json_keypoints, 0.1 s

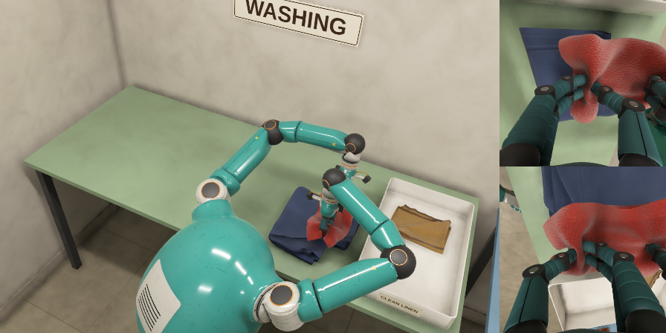R 415 -1 162, 11 7 -99, 81 57 13, 6, tips 0 -15 144, 12 7 146, -12 9 146. L 528 72 164, -12 -9 -99, -82 -56 15, 6, tips 0 20 145, 12 -3 146, -12 -3 147. Base. Camera -334 -744 1297, 38 65 -66, 88 -48 3
{"right": {"points": [401.7, -10.2, 281.0, 404.7, -8.9, 160.3, 426.1, 6.0, 163.9], "thumb": [0.0, -15.2, 144.0], "index": [11.5, 7.2, 146.3], "middle": [-11.5, 9.1, 145.7]}, "left": {"points": [542.0, 83.1, 282.5, 517.3, 64.9, 165.7, 538.2, 79.2, 161.9], "thumb": [0.0, 19.6, 145.2], "index": [11.5, -3.0, 145.7], "middle": [-11.5, -3.1, 147.0]}, "base": [0.0, 0.0, 0.000]}

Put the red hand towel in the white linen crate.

{"right": {"points": [402.0, -9.7, 281.0, 407.4, -6.6, 160.7, 423.7, 4.6, 163.4], "thumb": [0.0, -0.1, 136.8], "index": [11.5, -5.9, 139.6], "middle": [-11.5, -4.2, 139.7]}, "left": {"points": [542.4, 83.6, 282.3, 519.9, 67.0, 165.2, 536.3, 78.1, 162.2], "thumb": [0.0, 0.3, 137.3], "index": [11.5, 10.0, 139.1], "middle": [-11.5, 13.2, 138.6]}, "base": [25.6, -34.4, -0.001]}
